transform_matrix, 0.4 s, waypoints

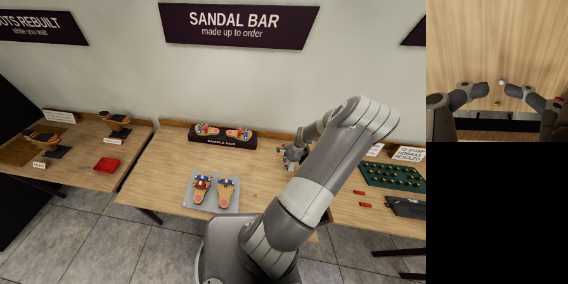R 509 -328 894, -1 0 -100, 98 -19 -1, 24, tips 0 -25 157, 30 124 157, 0 22 160, -30 125 157. Base. Camera 18 155 1702, 65 -1 -76, -1 -100 0
matrix: 0.188 0.982 -0.005 0.509 0.982 -0.188 0.002 -0.328 0.001 -0.006 -1.000 0.894; gripper: 0.024; thumb: 0.000 -0.025 0.157; index: 0.030 0.124 0.157; middle: 0.000 0.022 0.160; ring: -0.030 0.125 0.157
base: 0.000 0.000 0.000

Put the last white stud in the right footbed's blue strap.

matrix: 0.188 0.982 -0.001 0.519 0.982 -0.188 -0.005 -0.357 -0.005 0.000 -1.000 0.885; gripper: 0.023; thumb: 0.000 -0.024 0.158; index: 0.030 0.125 0.157; ring: -0.030 0.125 0.156
